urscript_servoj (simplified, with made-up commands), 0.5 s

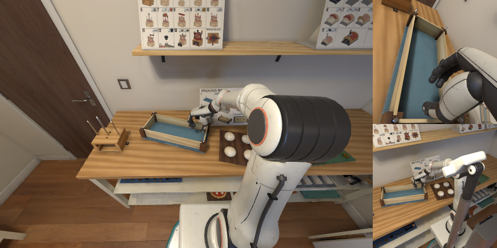R joints 4 10 112 30 52 -98, 595 83 1027, 0 -2 -100, 62 79 -2, 48, tips 22 32 177, 34 101 178, 9 101 178, -14 57 94, -30 55 84. Torso joints 544. Base. Head 0 44. Camera 23 157 1615, 72 0 -69, 0 -100 0
servoj([0.0664, 0.1826, 1.9487, 0.5268, 0.9032, -1.7125])
rq_move(166)
set_thumb([0.022, 0.032, 0.177])
set_index([0.034, 0.101, 0.178])
set_middle([0.009, 0.101, 0.178])
set_ring([-0.014, 0.057, 0.094])
set_little([-0.030, 0.055, 0.084])
set_torso([0.544])
set_base([0.000, 0.000, 0.0000])
set_head([0.0010, 0.7675])

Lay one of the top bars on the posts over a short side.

servoj([0.3918, 0.1314, 2.0363, 0.5109, 0.9739, -1.8704])
set_index([0.034, 0.102, 0.178])
set_base([0.000, 0.000, 0.0001])
